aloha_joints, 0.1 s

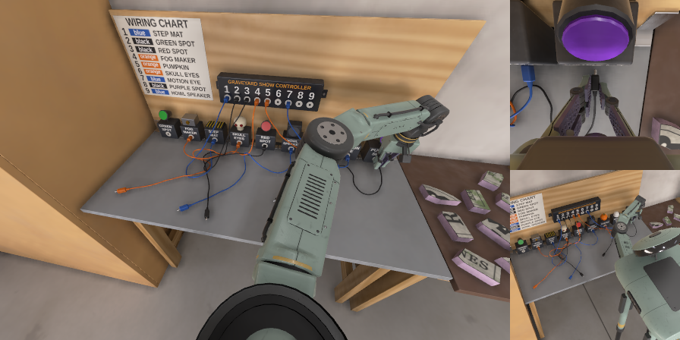R joints 4 99 100 55 -92 -80 -60, 856 -347 42, 23 0 -97, 1 -100 0, 13. Torso joints 621. Base. Head 11 46. Camera 236 15 552, 69 13 -71, 19 -98 0
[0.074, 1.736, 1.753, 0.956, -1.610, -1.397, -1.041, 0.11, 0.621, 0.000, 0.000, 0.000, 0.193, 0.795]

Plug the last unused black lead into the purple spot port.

[0.091, 1.728, 1.753, 0.910, -1.604, -1.397, -1.016, 0.00, 0.621, 0.000, 0.000, 0.000, 0.192, 0.795]
